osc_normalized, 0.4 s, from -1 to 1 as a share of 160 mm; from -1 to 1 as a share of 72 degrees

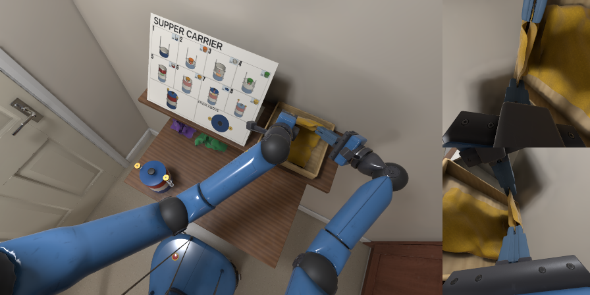R 742 -196 418, 46 81 -35, 61 0 79, 2. L 736 -77 422, 85 1 -53, -53 0 -85, 2. Base. Camera 293 -52 1037, 36 17 -92, 47 -88 2

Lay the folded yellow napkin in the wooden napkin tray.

[-0.118, -0.004, -0.018, 0.003, 0.022, -0.001, 0.96, -0.119, -0.008, -0.019, -0.007, 0.013, -0.013, 0.93, 0.000, 0.000, 0.000]
